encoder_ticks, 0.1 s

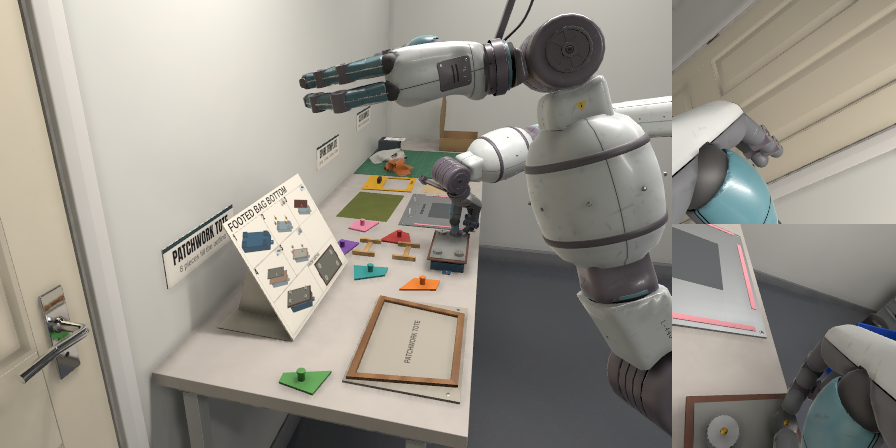R joints 94 51 -89 87 67 -111 162, 682 -438 48, 1 0 -100, -57 -82 0, 8, tips 23 37 132, 26 75 136, 9 55 79. L joints 69 24 2 114 11 -81 107, 838 366 588, 89 -45 -9, -43 -88 19, 119, tips 21 14 152, 30 -130 154, 6 -130 154. Torso joints 483. Base. Camera 672 1017 636, 26 -89 -36, -96 -28 -1
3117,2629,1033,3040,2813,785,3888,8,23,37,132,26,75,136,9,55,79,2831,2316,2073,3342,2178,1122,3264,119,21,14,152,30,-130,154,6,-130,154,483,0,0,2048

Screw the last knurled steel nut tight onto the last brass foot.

3117,2626,1033,3034,2814,783,3883,0,24,40,131,27,72,134,9,56,79,2832,2315,2072,3341,2177,1122,3264,119,21,13,152,30,-130,154,6,-130,154,483,0,0,2048
